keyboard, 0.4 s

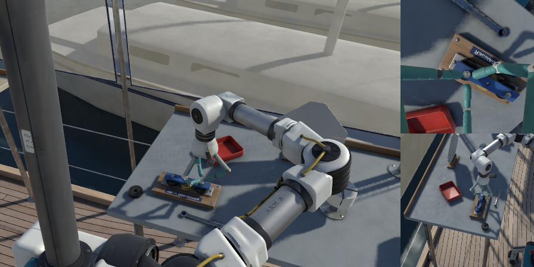R 36 806 774, 0 100 0, -95 0 30, 21, tips 0 -17 168, 15 8 168, -15 8 168. Camera 855, 2 61 79, 100 -4 0

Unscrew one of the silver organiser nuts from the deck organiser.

> f5
